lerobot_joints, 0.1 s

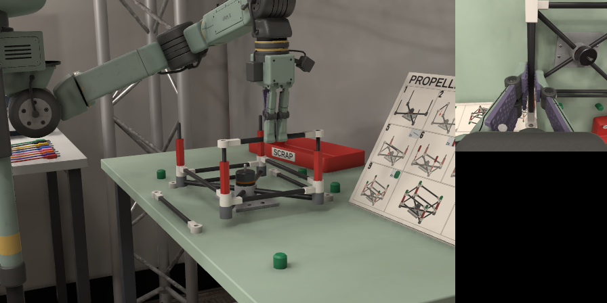R joints 17 110 80 78 -108 -103 94, 519 -478 172, 0 0 -100, 23 97 0, 9. Torso joints 578. Base. Camera -239 -1395 389, 57 80 -21, 81 -58 -3
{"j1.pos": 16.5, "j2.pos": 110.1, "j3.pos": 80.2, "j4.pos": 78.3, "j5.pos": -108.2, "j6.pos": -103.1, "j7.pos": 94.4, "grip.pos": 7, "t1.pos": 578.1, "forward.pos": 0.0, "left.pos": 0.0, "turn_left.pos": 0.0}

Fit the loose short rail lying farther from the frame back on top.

{"j1.pos": 15.9, "j2.pos": 109.7, "j3.pos": 81.9, "j4.pos": 80.0, "j5.pos": -108.3, "j6.pos": -101.0, "j7.pos": 94.1, "grip.pos": 0, "t1.pos": 578.0, "forward.pos": 0.0, "left.pos": 0.0, "turn_left.pos": 0.0}
